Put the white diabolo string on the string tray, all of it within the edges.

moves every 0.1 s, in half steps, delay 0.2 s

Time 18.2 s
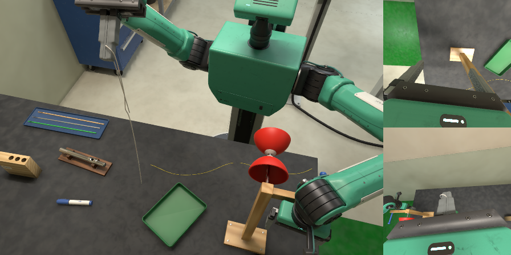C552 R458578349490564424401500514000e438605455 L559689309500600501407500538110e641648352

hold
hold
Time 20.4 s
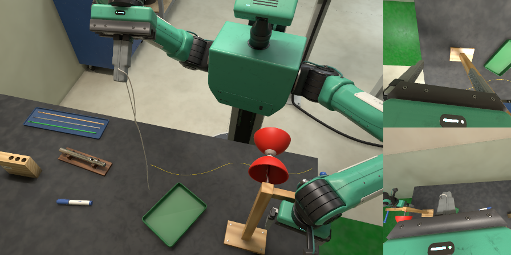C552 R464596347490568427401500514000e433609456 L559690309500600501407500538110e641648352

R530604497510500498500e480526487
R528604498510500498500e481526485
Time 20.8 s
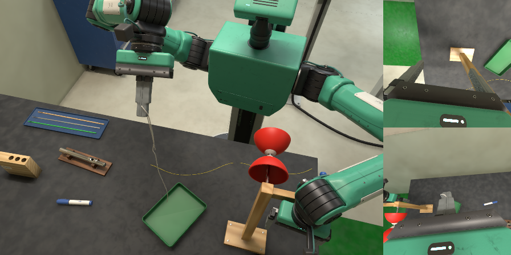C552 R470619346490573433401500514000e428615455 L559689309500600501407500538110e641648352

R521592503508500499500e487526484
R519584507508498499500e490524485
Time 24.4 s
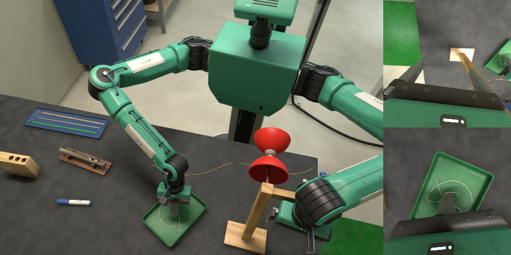C552 R477748343495593463401500514000e420661426 L559689309500600501407500538110e641648352

hold
hold
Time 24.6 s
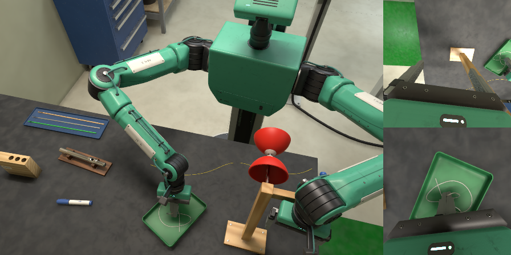C552 R477748343495593463401500514000e421661426 L559689309500600501407500538110e641648352

hold
hold
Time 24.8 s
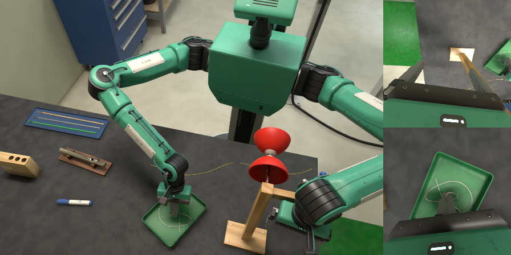C552 R477748343495593463401500514000e421661426 L559689309500600501407500538110e641648352

hold
hold
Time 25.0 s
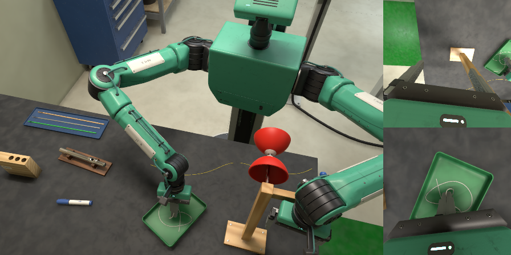C552 R477748343495593463401500514000e421661426 L559689309500600501407500538110e641648352

hold
hold
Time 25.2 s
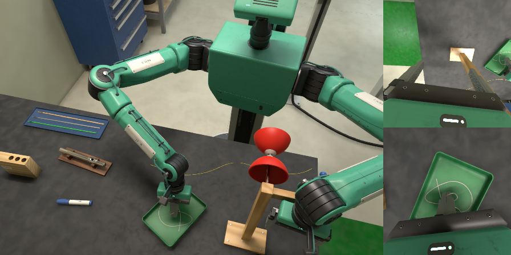C552 R477748343495593463401500514000e421661426 L559689309500600501407500538110e641648352

hold
hold
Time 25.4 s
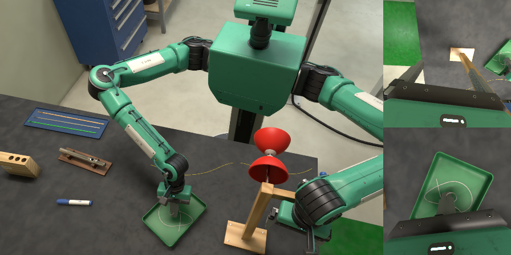C552 R477748343495593463401500514000e421661426 L559689309500600501407500538110e641648352

hold
hold
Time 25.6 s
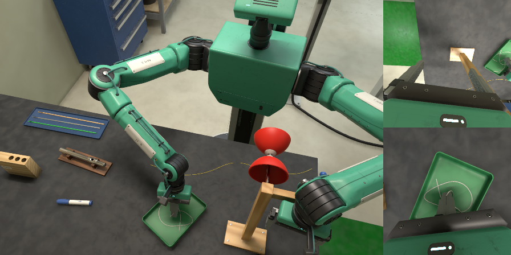C552 R477748343495593463401500514000e421661426 L559689309500600501407500538110e641648352

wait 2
R500498502500500500535
hold
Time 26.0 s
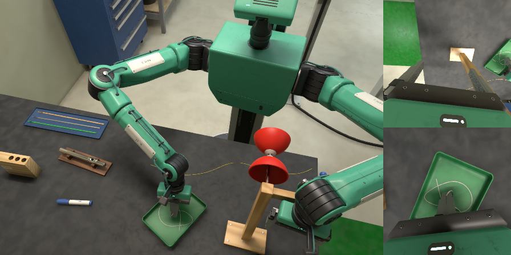C552 R477748343495593463401500514000e421661426 L559689309500600501407500538110e641648352

hold
hold
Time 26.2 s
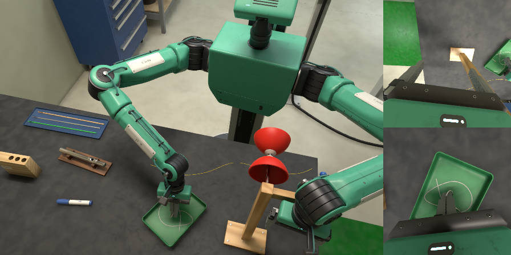C552 R477748343495593463401500514021e421661426 L559689309500600501407500538110e641648352

hold
R501482506
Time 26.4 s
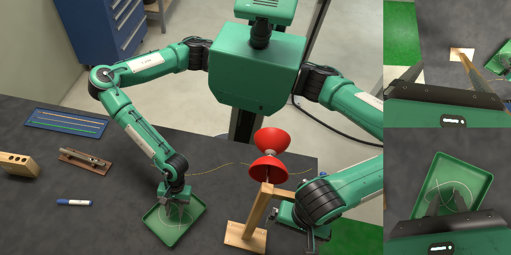C552 R477748343495593463401500514035e421661426 L559689309500600501407500538110e641648352

R500462512e499478508
R502442524e493466519
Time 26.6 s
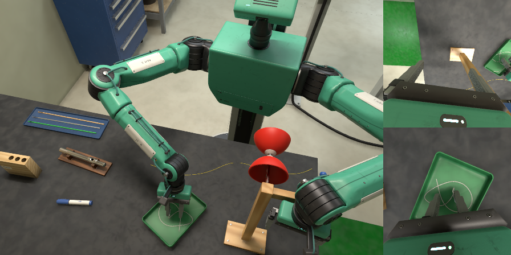C552 R477748343495593463401500514035e421661426 L559689309500600501407500538110e641648352

R505430534e490462526
R507426541e487462532
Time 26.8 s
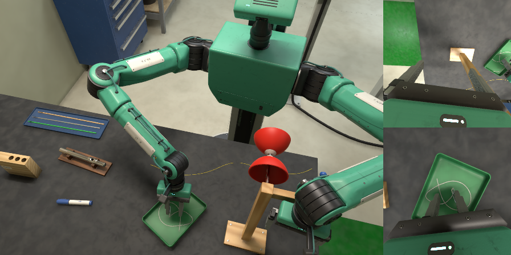C552 R477742345495593463401500514035e420656429 L559690309500600501407500538110e641648352

R506428548e486464537
R507434554e486466539
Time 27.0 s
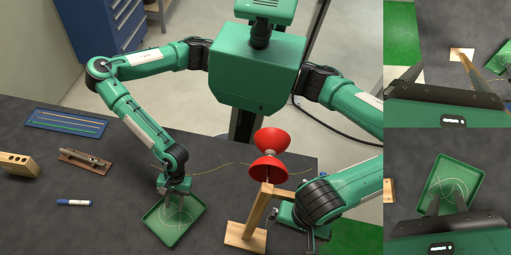C552 R478734349495593463401500514035e418651433 L559689309500600501407500538110e641648352

R507438558e486468539
R507446556e488474536
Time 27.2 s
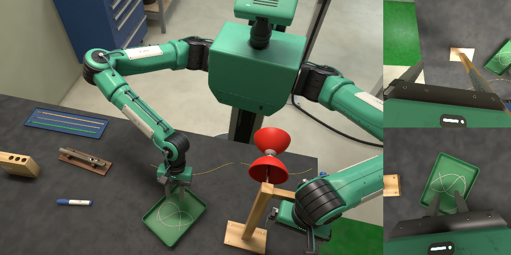C552 R479726354495593463401500514035e417647438 L559689309500600501407500538110e641648352

R506456550e491480530
R503474532
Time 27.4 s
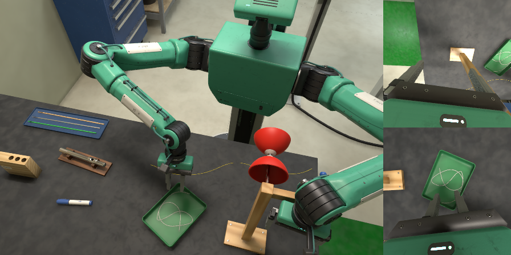C552 R480720360495593463401500514035e415644442 L559689309500600501407500538110e641648352

hold
hold
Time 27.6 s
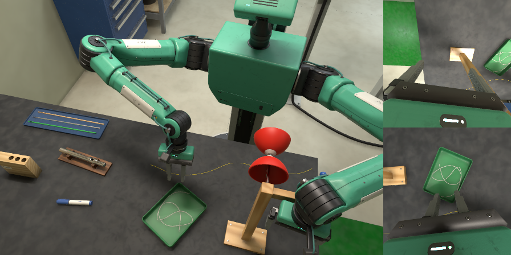C552 R480716365495593463401500514035e414642445 L559689309500600501407500538110e641648352

hold
hold
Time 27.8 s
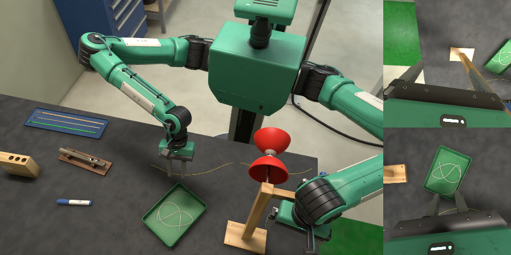C552 R480715366495593463401500514035e414643445 L559689309500600501407500538110e641648352

hold
hold
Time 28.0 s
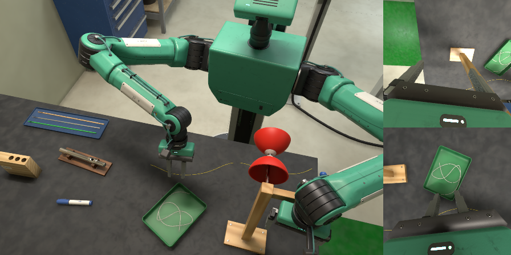C552 R480716365495593463401500514035e414643445 L559690309500600501407500538110e641648352

hold
hold
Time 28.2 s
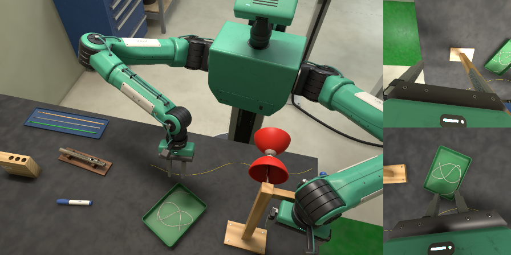C552 R480716366495593463401500514035e414643445 L559689309500600501407500538110e641648352

hold
hold
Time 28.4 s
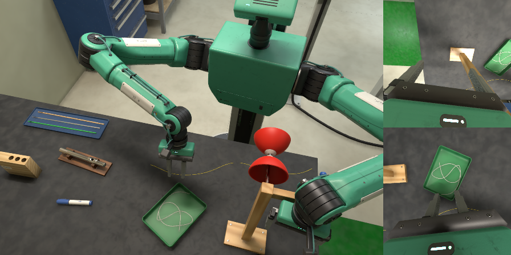C552 R480716366495593463401500514035e414643445 L559689309500600501407500538110e641648352

hold
hold
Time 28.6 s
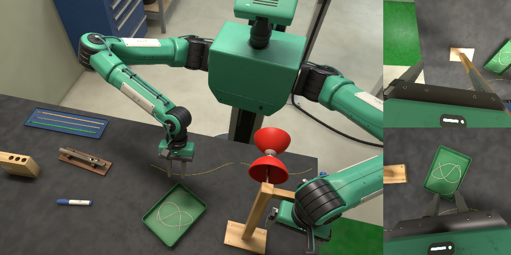C552 R480716365495593463401500514035e414643445 L559689309500600501407500538110e641648352

hold
hold
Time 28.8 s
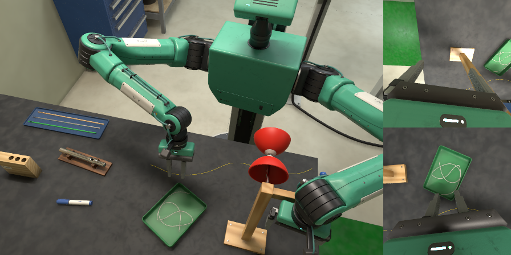C552 R480716366495593463401500514035e414643445 L559689309500600501407500538110e641648352

done
